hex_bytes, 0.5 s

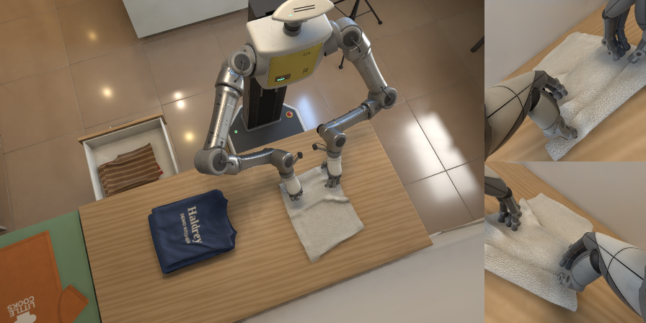R 249 1626 428, 7 99 7, 42 4 -91, 14, tips 16 37 132, 24 66 134, 6 68 134, -12 70 131. L 404 1639 500, -9 100 0, -25 -2 97, 75, tips 11 -5 134, 25 -96 135, 7 -97 135, -11 -91 131. Base. Camera 2459, 0 94 33, 100 0 0

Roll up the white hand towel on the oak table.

7FB83A815815806800CBA7FF7BA81980581B80F80081980F800800800800800800800800800474800800800800800800800800800800800800800800800
